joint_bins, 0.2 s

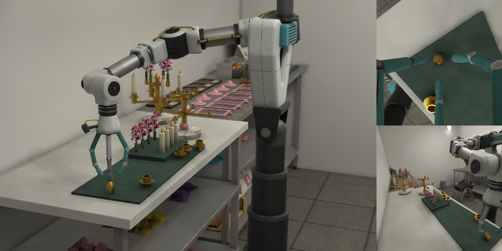R joints 84 -13 -108 57 -86 73 -50, 472 246 74, 0 0 -100, 50 -87 0, 52, tips 0 -32 199, 28 16 199, -28 16 200. Torso joints 484. Base. Camera -466 1800 728, 38 -89 -26, -92 -39 0

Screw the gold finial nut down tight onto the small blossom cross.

124 127 126 124 126 125 127 62 128 131 128 124 126 128 132 126 128 128 128 128 128
